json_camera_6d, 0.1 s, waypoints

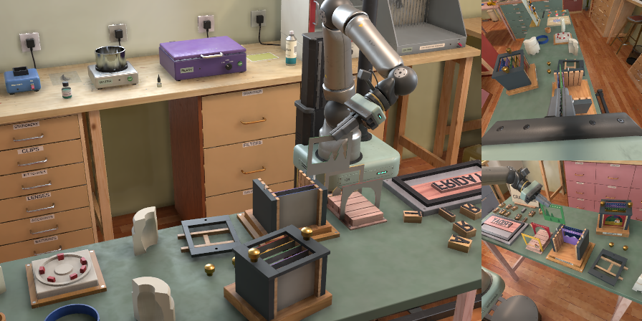R 248 -68 1638, -78 63 -3, -37 -41 84, 2. Base. Camera 934, -1 -90 -44
{"arm": {"position": [0.248, -0.068, 1.638], "rotation": [-0.513, -0.661, -0.548, -0.366, -0.409, 0.836], "gripper": 0.002}, "base": [0.000, 0.000, 0.000]}

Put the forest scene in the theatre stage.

{"arm": {"position": [0.179, -0.064, 1.632], "rotation": [-0.537, -0.639, -0.550, -0.363, -0.413, 0.835], "gripper": 0.004}, "base": [0.000, 0.000, 0.000]}
